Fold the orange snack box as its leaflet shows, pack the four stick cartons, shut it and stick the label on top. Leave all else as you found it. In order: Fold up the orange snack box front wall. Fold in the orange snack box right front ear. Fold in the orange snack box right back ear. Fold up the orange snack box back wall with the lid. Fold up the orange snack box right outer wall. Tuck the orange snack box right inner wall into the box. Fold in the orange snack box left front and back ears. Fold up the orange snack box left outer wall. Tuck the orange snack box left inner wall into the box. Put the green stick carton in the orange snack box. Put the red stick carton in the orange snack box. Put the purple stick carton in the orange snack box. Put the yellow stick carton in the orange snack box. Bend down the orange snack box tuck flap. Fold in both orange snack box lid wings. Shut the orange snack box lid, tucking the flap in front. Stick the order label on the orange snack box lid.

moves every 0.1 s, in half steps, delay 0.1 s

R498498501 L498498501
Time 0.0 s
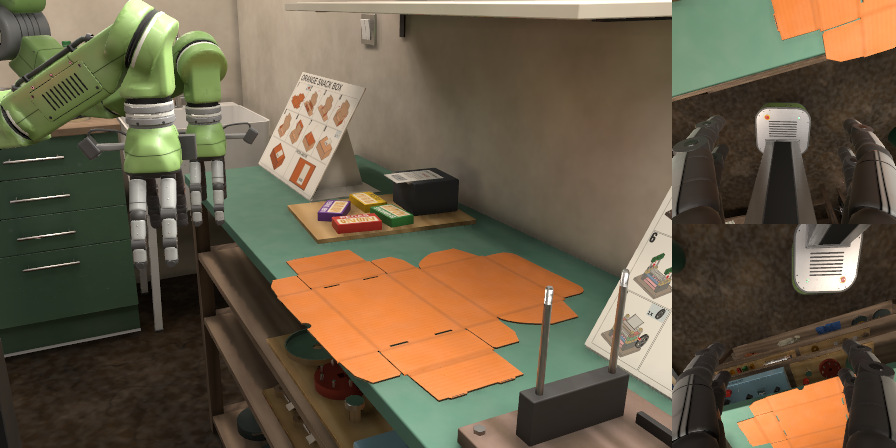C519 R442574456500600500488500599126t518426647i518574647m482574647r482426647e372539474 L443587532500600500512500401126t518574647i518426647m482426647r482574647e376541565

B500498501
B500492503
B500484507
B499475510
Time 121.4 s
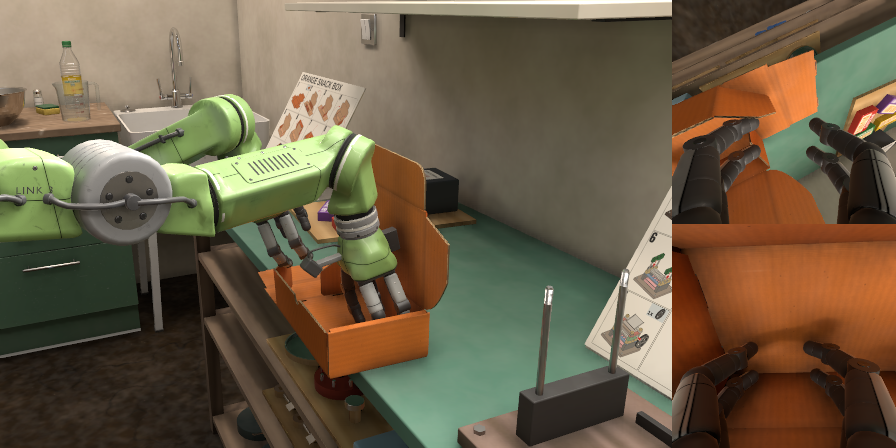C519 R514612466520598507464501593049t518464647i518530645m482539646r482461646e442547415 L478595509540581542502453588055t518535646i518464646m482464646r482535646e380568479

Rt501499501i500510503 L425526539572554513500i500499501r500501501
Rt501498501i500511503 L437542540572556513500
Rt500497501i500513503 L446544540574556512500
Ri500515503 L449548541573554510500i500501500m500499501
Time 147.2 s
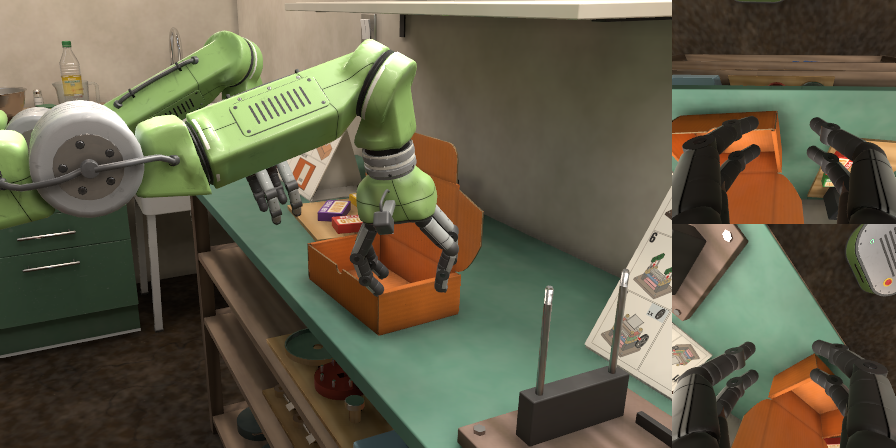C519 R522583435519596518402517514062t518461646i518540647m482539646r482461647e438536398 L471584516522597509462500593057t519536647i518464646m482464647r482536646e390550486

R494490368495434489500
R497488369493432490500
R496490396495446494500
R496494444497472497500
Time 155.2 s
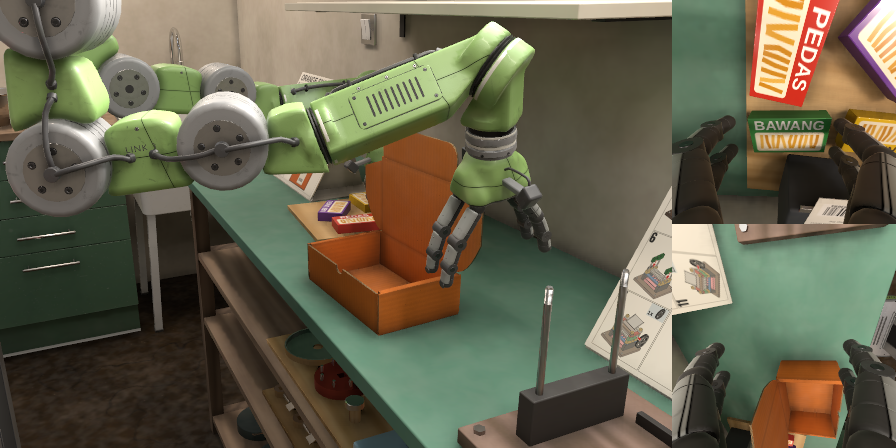C519 R549580451509597521408517465126t518426647i518574646m482574647r482426646e468537431 L530607588519598509457500591110t519563647i518438647m482437647r482563647e449539548

L498500501500498500500
L499504503500496500500
L503506505500494500500
L503510505
L502512504
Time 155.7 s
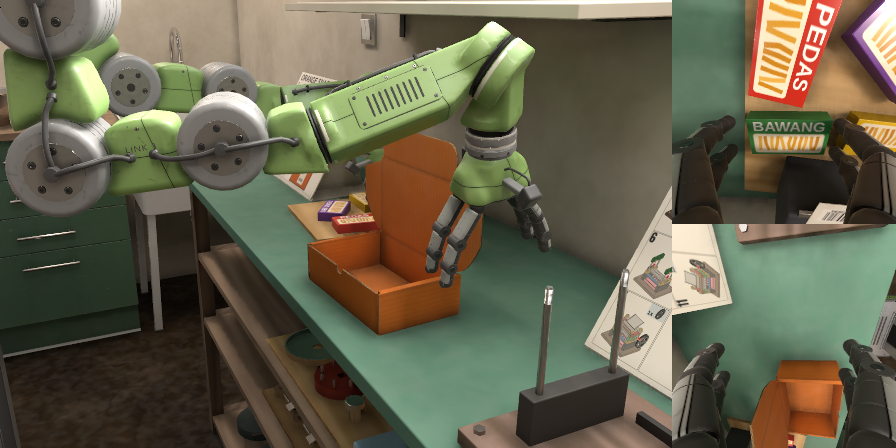C519 R549580451509597521408517465126t518426647i518574646m482574647r482426646e468537431 L531608589518598509455500589110t519563647i518438647m482437647r482563647e451538549

hold
L497502499
hold
L497498499
Lt500496500i500503500m500501500r500498500
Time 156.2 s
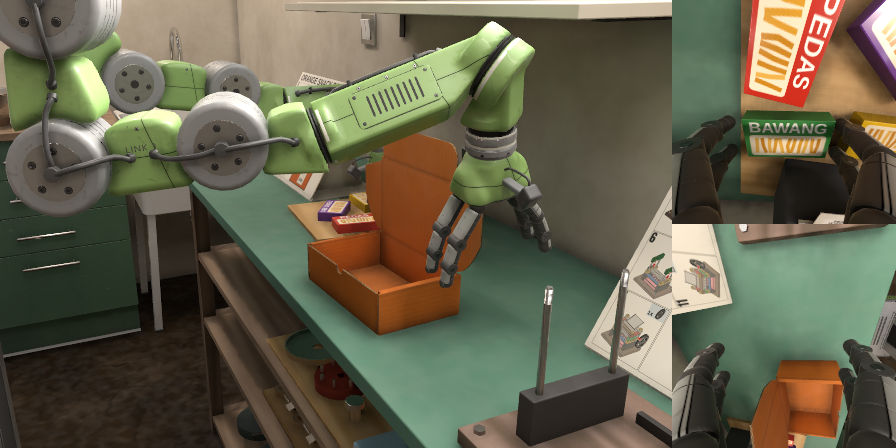C519 R549580451509597521408517465126t518426647i518574646m482574647r482426646e468537431 L531610589518598510455500589110t519563647i518438647m482437647r482563647e451538549

Lt500490500i500508500m500507500r500492500
Lt500488500i500512500m500511500r500489500
Lt500491500i500512500m500511500r500489500
Lt500495500i500501500m500511500r500490500
Lt500504500i500504500m500501500r500497500
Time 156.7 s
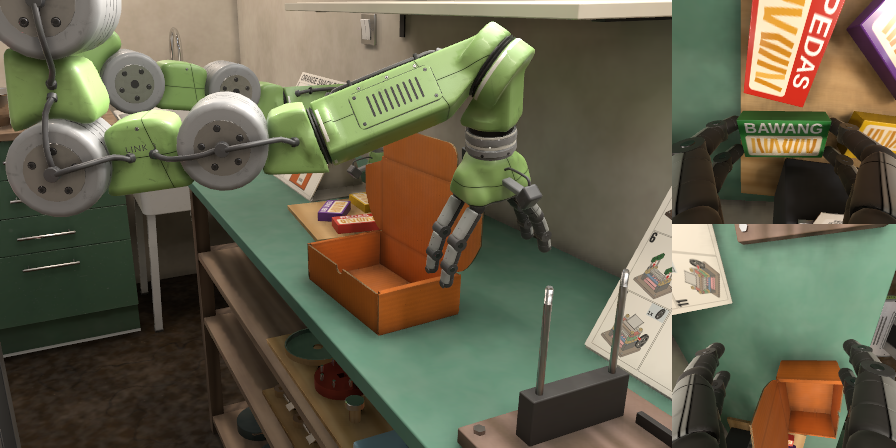C519 R549580451509597521408517465126t518426647i518574646m482574647r482426646e468537431 L531610589518598510455500589092t519553647i518446646m482446647r482554647e451538549

Lt500500501i500511501m500506501r500492501
Lt500496501i500517501m500512501r500487501
Re504498500 L496494500m500513501r500485501e500512500
Re505508502 L488470499i500513500m500511500
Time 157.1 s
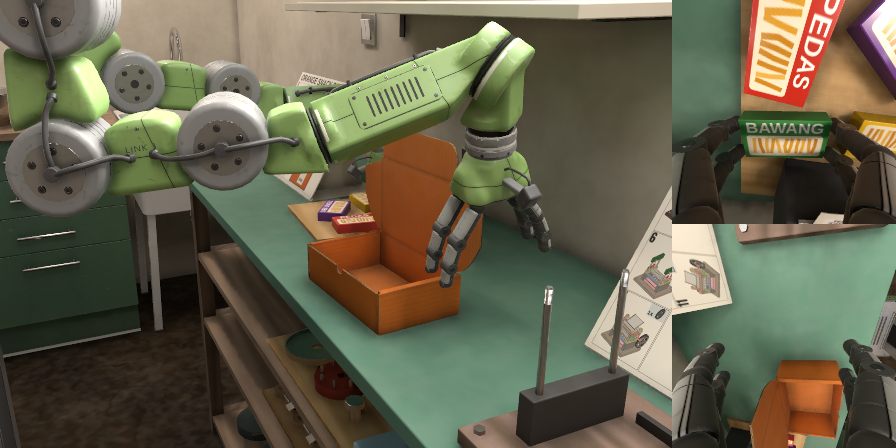C519 R549580451509597521408517465126t518426647i518574646m482574647r482426646e468537431 L531610589518598510455500589091t519555648i518448647m482448647r482554647e451539549

L478444495499500498500m500509500
L465412481501500493500
L451402465506500489500t500494500
L448404460513502476500
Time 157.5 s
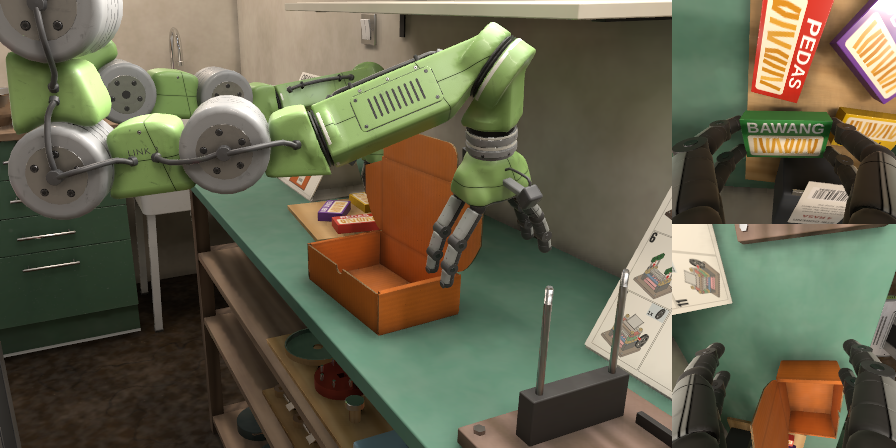C519 R549580451509597521408516465126t518426647i518574646m482574647r482426646e468538431 L527598587522597510455501589090t519555648i518449647m482449647r482554647e442543544

L445420457516504468500
L426454439508502483500
L403482419498502505500
L392500409490500518500
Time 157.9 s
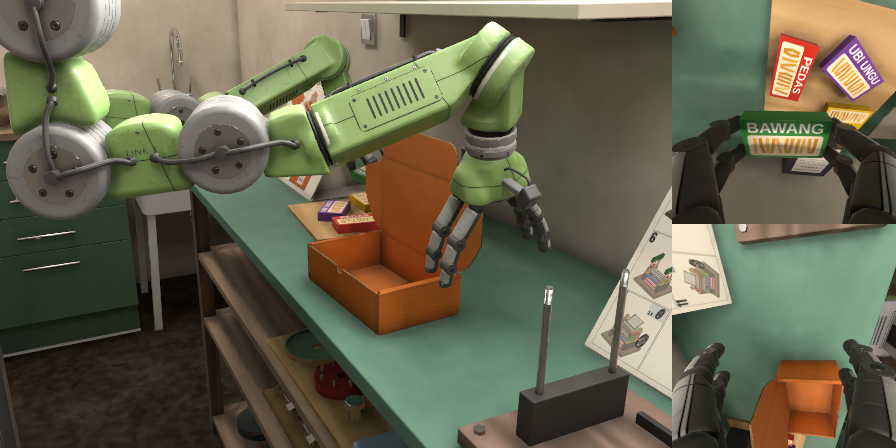C519 R549580451509597521408517465126t518426647i518574646m482574647r482426646e468538431 L516585578536592518456500590090t519554647i518449647m482449647r482554647e427550536

L393504406490500520500
L409506403490500520500
L431506398491500519500
L469508391493500514500
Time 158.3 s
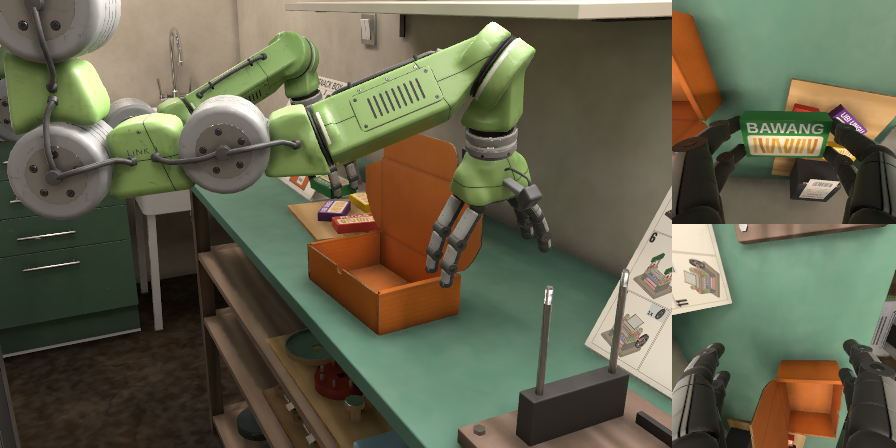C519 R549580451509597521408517465126t518426647i518574646m482574647r482426646e468538431 L494585557524596512456500590090t519554647i518449647m482449647r482554647e410551525

L506510385495502509500
L537512379
L553510376
L558510377
